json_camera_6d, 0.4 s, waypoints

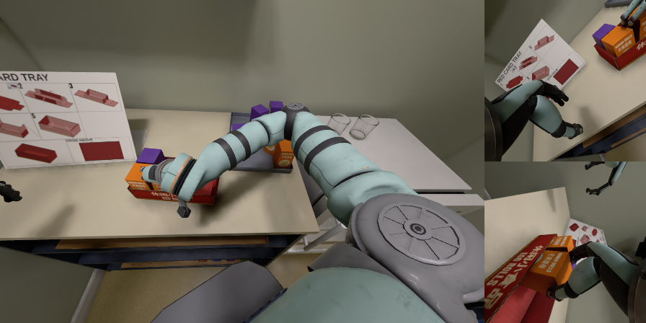R -224 41 467, -12 9 99, -98 -17 -10, 54, tips 13 6 105, 18 73 105, 3 73 105. L -480 100 320, -7 65 76, 17 76 -63, 49, tips 13 -9 104, 17 -71 105, 3 -70 105. Base. Head -30 43. Camera 504, 7 -64 -76
{"right": {"position": [-0.224, 0.041, 0.467], "rotation": [-0.158, 0.981, -0.110, -0.980, -0.169, -0.104], "gripper": 0.054, "thumb": [0.013, 0.006, 0.105], "index": [0.018, 0.073, 0.105], "middle": [0.003, 0.073, 0.105]}, "left": {"position": [-0.480, 0.100, 0.320], "rotation": [0.983, -0.084, 0.160, 0.167, 0.759, -0.629], "gripper": 0.049, "thumb": [0.013, -0.009, 0.104], "index": [0.017, -0.071, 0.105], "middle": [0.003, -0.070, 0.105]}, "base": [0.000, 0.000, 0.000], "head": [-0.527, 0.748]}

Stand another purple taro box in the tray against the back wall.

{"right": {"position": [-0.222, 0.021, 0.445], "rotation": [-0.153, 0.981, -0.117, -0.982, -0.165, -0.097], "gripper": 0.060, "thumb": [0.013, 0.004, 0.105], "index": [0.018, 0.076, 0.105], "middle": [0.003, 0.076, 0.105]}, "left": {"position": [-0.480, 0.099, 0.321], "rotation": [0.985, -0.075, 0.157, 0.159, 0.759, -0.631], "gripper": 0.049, "thumb": [0.012, -0.009, 0.104], "index": [0.017, -0.070, 0.105], "middle": [0.003, -0.070, 0.105]}, "base": [0.000, -0.001, 0.001], "head": [-0.527, 0.748]}
